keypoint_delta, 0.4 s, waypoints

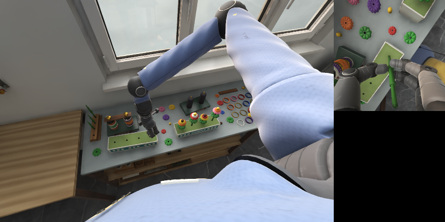R -110 767 386, -1 100 0, 64 1 -76, 3, tips 0 -15 158, 15 10 160, -15 12 160. Base. Head -15 55. Camera 1654, 0 82 57, 100 0 0

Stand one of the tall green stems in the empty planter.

R499514500503500497498500504t500503499i500499499m500496498 E501500
